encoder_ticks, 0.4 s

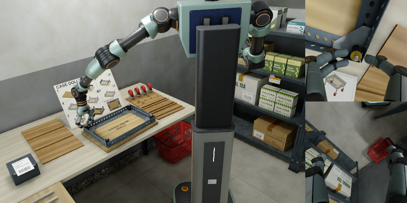R joints 20 10 89 10 -109 -90, 514 -299 222, 0 0 -100, 0 100 0, 126, tips 0 -75 146, 12 74 147, -12 74 147. L joints -36 60 46 99 -45 -88, 98 725 63, 0 1 -100, -86 51 0, 30, tips 0 25 130, 12 -22 131, -12 -22 131. Torso joints 917. Base. Camera -1234 261 895, 89 3 -46, 1 -100 -6
2273,2165,3065,2165,805,1023,126,0,-75,146,12,74,147,-12,74,147,1644,2726,2569,3170,1537,1044,30,0,25,130,12,-22,131,-12,-22,131,917,0,0,2048

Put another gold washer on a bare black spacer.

2273,2165,3065,2165,805,1023,126,0,-75,146,12,74,147,-12,74,147,1605,2749,2603,3197,1549,1062,32,0,26,130,12,-24,131,-12,-24,131,918,0,0,2048
